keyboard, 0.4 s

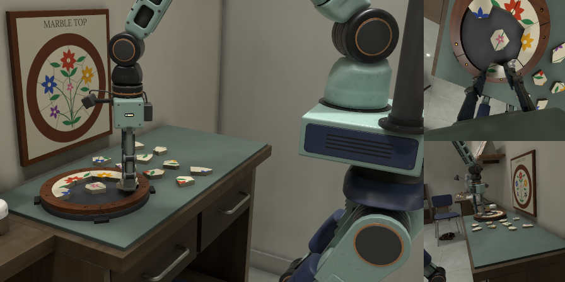R -170 398 961, -1 100 0, -23 -1 97, 51. Base. Camera 468, 1 31 95, 100 -4 0

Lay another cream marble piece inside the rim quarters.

> f8 w1 x6
